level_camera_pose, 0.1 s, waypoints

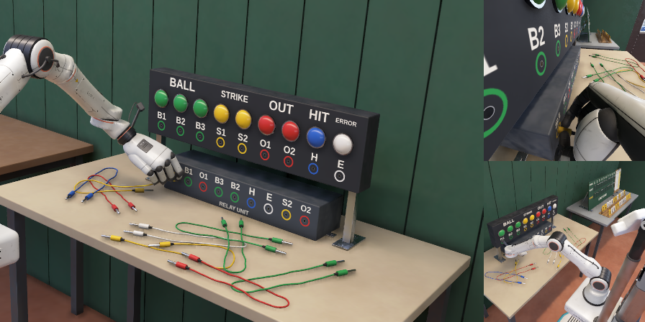R -174 712 1988, 36 83 42, 76 0 -65, 0, tips 22 50 154, 26 79 157, 9 64 89, -15 61 80, -32 59 73. Base. Camera 755, 2 30 95, 100 -7 0
R456678747536583542576500435000t500500500i500500500m500500500r500500500l500500500 B500500500

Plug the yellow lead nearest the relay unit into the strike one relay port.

R456678747535584542576500435003t500497500i500501500m500500499r501500499l501500501
